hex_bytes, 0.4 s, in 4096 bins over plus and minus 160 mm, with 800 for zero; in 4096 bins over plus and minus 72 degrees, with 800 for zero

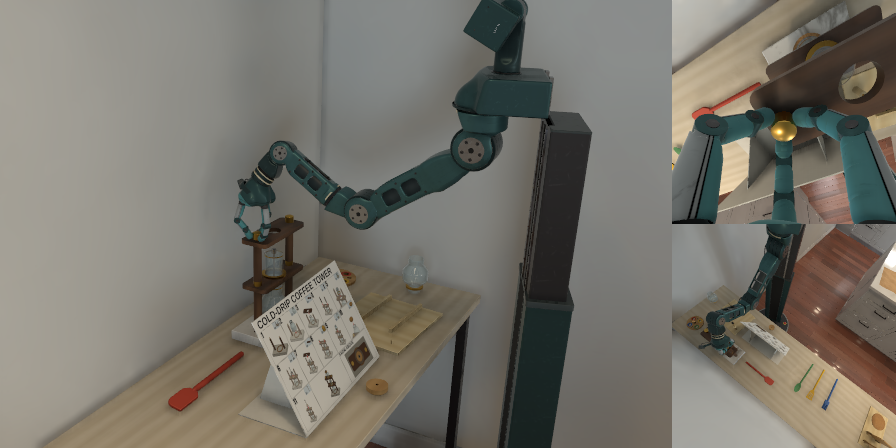R -193 763 1932, 0 100 0, 100 0 7, 23, tips 0 -20 151, 17 10 151, -17 10 152. Base. Camera 1094, 1 35 94, 100 -3 0

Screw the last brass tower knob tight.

7FC8028057F78072F0DAC8008047F580980D80080180E7FA800800800
